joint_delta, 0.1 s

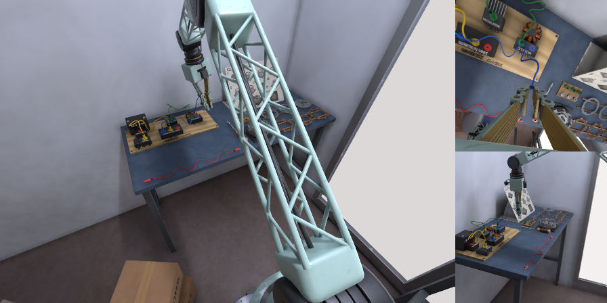R joints 7 53 66 -12 64 -17, 982 -178 177, -6 -18 -98, 28 -95 16, 11. Torso joints 149. Base. Camera 54 172 744, 65 -33 -68, -45 -89 0

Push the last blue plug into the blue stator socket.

R510483535551394515489
